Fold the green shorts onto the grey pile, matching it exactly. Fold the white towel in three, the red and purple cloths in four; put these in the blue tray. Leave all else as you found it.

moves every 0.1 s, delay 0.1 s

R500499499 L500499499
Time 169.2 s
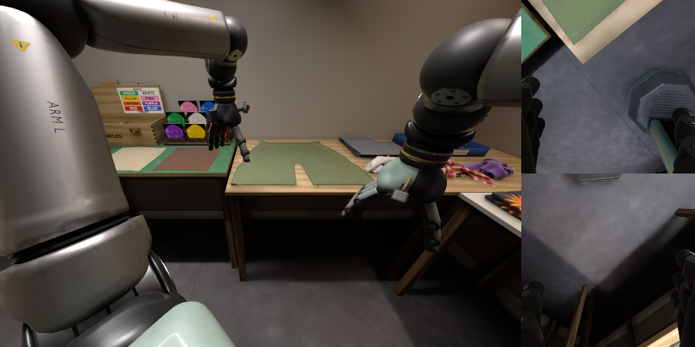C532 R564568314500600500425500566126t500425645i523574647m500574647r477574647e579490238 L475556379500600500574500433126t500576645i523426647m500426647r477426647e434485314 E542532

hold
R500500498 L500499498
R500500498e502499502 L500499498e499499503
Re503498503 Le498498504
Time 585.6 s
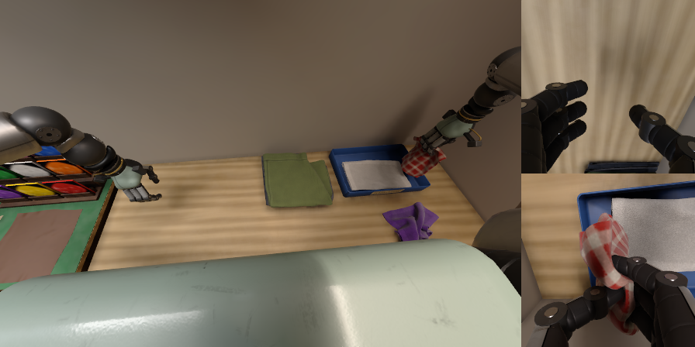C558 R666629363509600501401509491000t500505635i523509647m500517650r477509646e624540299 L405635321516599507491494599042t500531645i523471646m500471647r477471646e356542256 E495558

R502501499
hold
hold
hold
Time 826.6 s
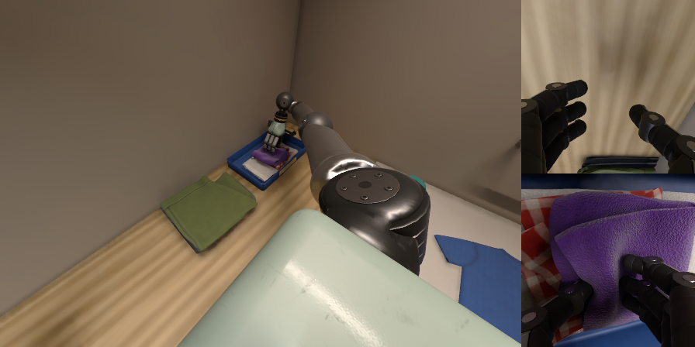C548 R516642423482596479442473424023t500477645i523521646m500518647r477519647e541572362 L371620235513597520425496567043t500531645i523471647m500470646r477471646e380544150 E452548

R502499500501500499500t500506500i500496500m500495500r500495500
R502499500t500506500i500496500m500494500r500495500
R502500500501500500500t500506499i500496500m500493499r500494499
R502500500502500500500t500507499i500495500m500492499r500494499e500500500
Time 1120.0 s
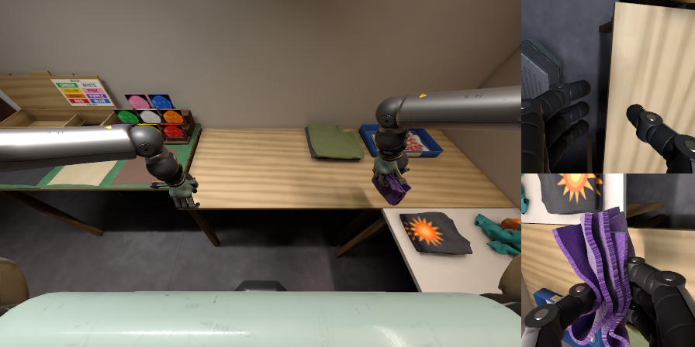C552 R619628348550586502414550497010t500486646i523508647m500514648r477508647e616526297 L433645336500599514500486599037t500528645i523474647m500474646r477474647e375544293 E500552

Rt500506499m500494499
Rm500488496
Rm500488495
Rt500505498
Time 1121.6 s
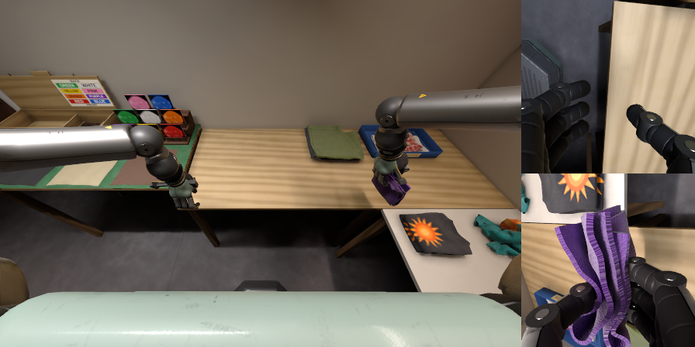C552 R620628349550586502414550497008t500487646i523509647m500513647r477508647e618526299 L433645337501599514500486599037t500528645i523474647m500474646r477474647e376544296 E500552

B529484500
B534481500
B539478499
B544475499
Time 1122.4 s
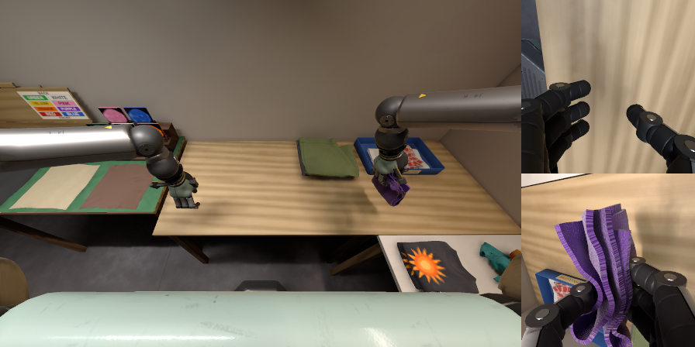C552 R619628348550586502414550497008t500487646i523509647m500513647r477508647e618526300 L433645337500599514500486599037t500528645i523474647m500474646r477474647e376544297 E500552

B556469500
B557468500
B555469499
B553470499
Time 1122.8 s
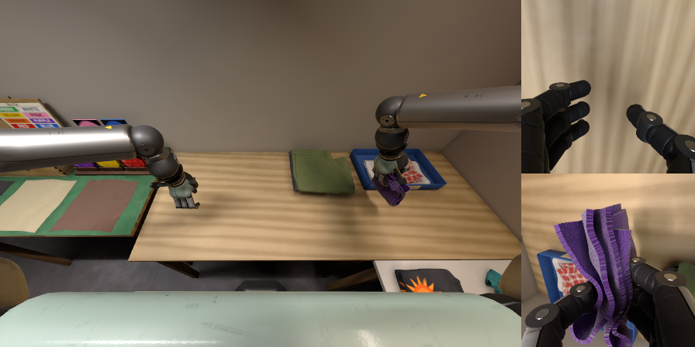C552 R619628348550586502414550497008t500487646i523509647m500513647r477508647e618526300 L433645336500599514500486599037t500528645i523474647m500474646r477474647e376544296 E500552

B551471500
B549472500
B544475499
B539478499
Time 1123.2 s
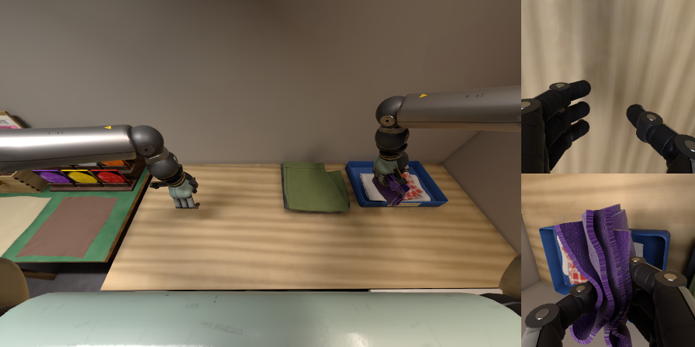C552 R619628348550586502414550497008t500487646i523509647m500513647r477508647e618526298 L433645336500599514500486599037t500528645i523474647m500474646r477474647e376544295 E500552

B534481500
B529484500
B523487500
B516491500
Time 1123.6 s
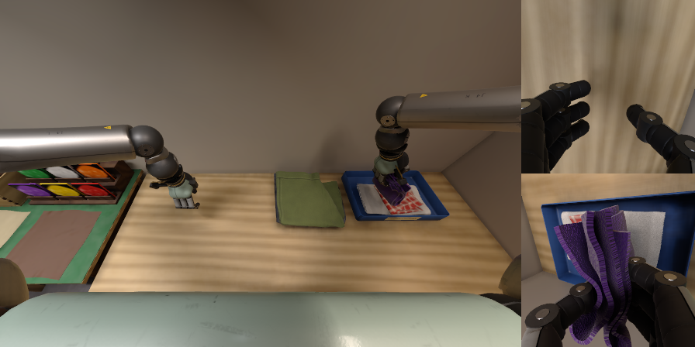C552 R619628348550586502414550496008t500487646i523509647m500513647r477508647e617526297 L433645336500599514500486599037t500528645i523474647m500474646r477474647e375544294 E500552

B509495500
hold
hold
hold
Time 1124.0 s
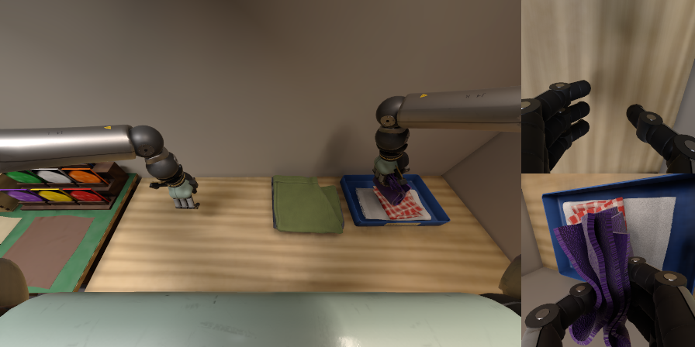C552 R619628347550586502414550497008t500487646i523509647m500513647r477508647e616526296 L433645336500599514500486599037t500528645i523474647m500474646r477474647e374544292 E500552

hold
hold
hold
hold
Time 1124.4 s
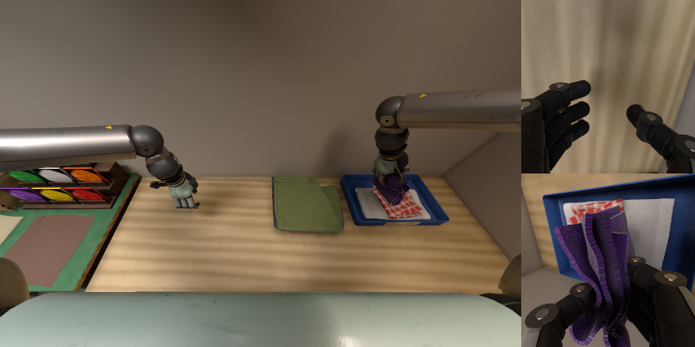C552 R619628348550586502414550497008t500487646i523509647m500513647r477508647e616526297 L433645336500599514500486599037t500528645i523474647m500474646r477474647e375544293 E500552

hold
hold
hold
hold
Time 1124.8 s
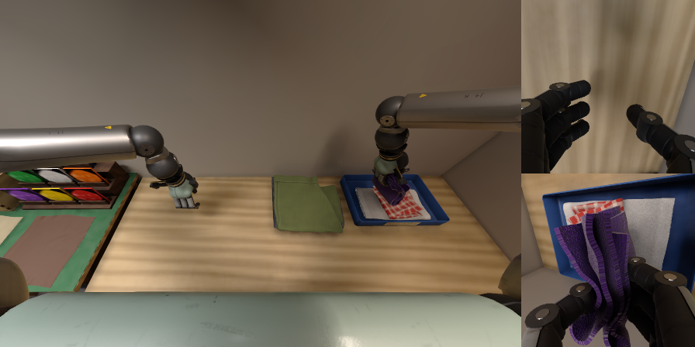C552 R619628348550586502414550497008t500487646i523509647m500513647r477508647e617526297 L433645336500599514500486599037t500528645i523474647m500474646r477474647e375544293 E500552

hold
E488499
E463497
E429494
E398491
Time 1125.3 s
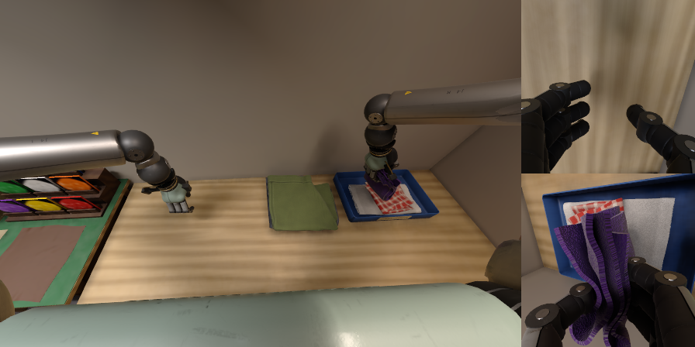C551 R604629362550586508415550485008t500487646i523509647m500513647r477508647e607526311 L420645327499599514487486598037t500528645i523474647m500474646r477474647e368544277 E493551

E378490
E373489
E384490
E410492
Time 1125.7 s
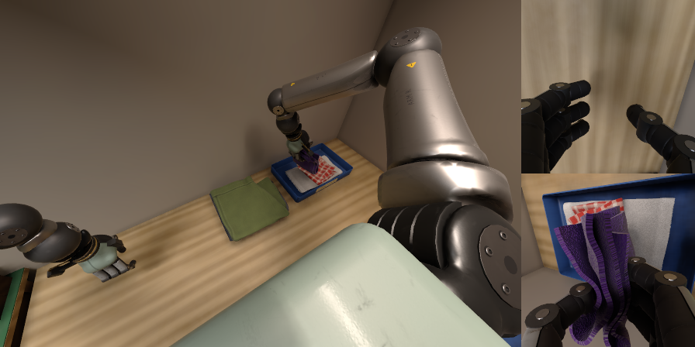C549 R525629396539586532433550445008t500487646i523509647m500513647r477508647e554527354 L384646274492599511440486579037t500528645i523474647m500474646r477474647e363545205 E463549

E446496
hold
hold
hold
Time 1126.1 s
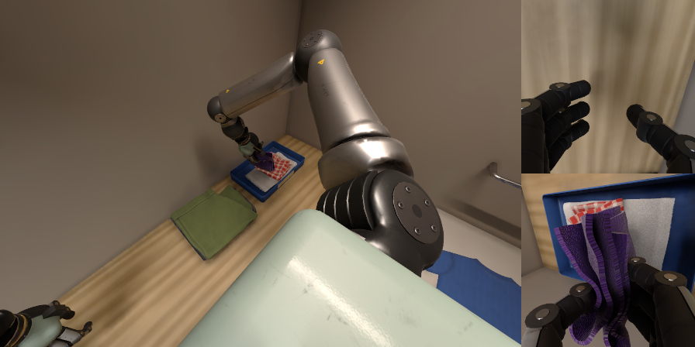C548 R494630398532586538445550434008t500487646i523509647m500513647r477508647e530527362 L378646252490599510427486567037t500528645i523474647m500474646r477474647e371545180 E452548

hold
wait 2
R508500508
R516502516501501499500
R520502520
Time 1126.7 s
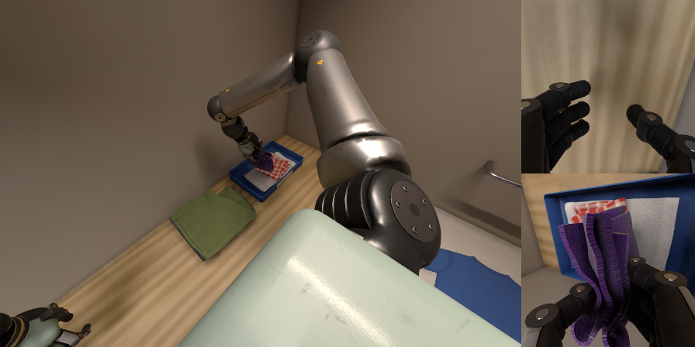C548 R497630402533586539445551434008t500487646i523509647m500513647r477508647e532528362 L378646252490599510427486566037t500528645i523474647m500474646r477474647e371545180 E452548

R519502520
R519502520501500500500
R518502519502500499500
R518502519
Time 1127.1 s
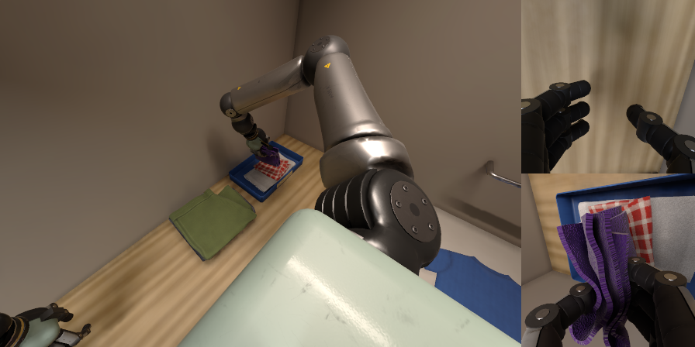C548 R505632411534585540445552435008t500487646i523509647m500512647r477508647e537530363 L378646252490599510427486566037t500528645i523474647m500474646r477474647e371545179 E452548

R518502519501501500500e510510502
R519502519501501499500e509511502
R519502519e509512502
R518501518501501500500e511511501
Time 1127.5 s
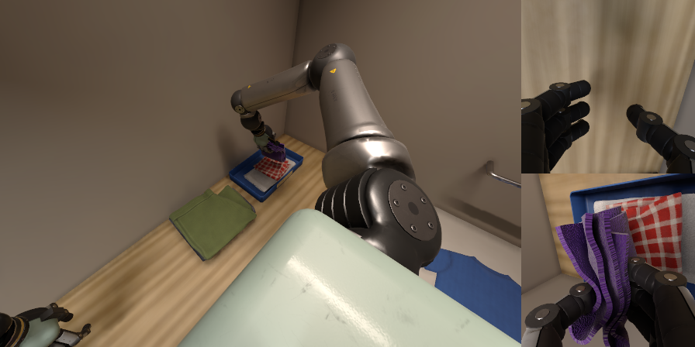C548 R512633420535584540445554436008t500487646i523508647m500512647r477508647e543534363 L378646252490599510427486566037t500528645i523474647m500474646r477474647e371545179 E452548

R519501519502501500500e509511501
R518502519502500499500e506511501
R518502519e507512501
R518502519501501499500e505513501
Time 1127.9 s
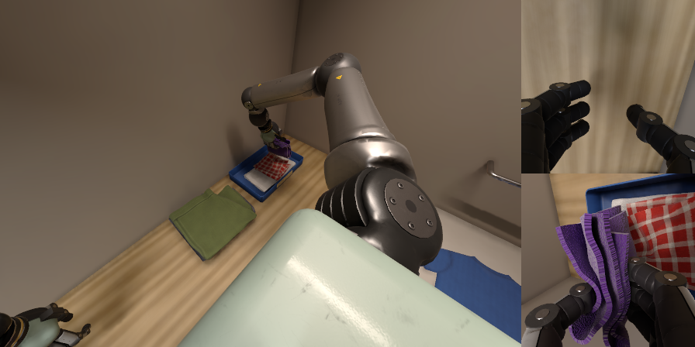C548 R520634428536583541445555437008t500487646i523508647m500512647r477508647e547539363 L378646252490599510427486566037t500528645i523474647m500474646r477474647e371545179 E452548

R517501517e503511501
R511500510e502506500
Re500502500
R500498499501500500500
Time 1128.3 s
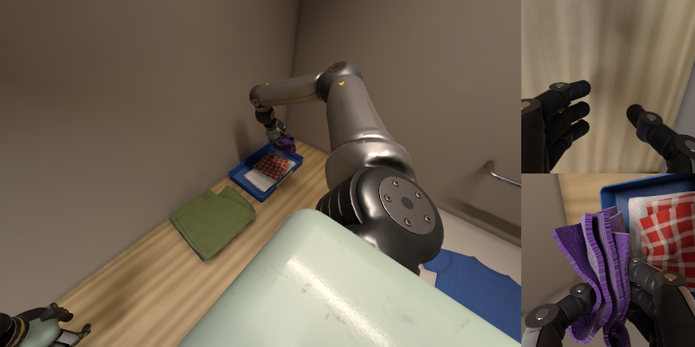C548 R525635434537583541445556438008t500487646i523508647m500512647r477508647e549542363 L378646252490599510427486566037t500528645i523474647m500474646r477474647e370545179 E452548

hold
R500499498
hold
hold
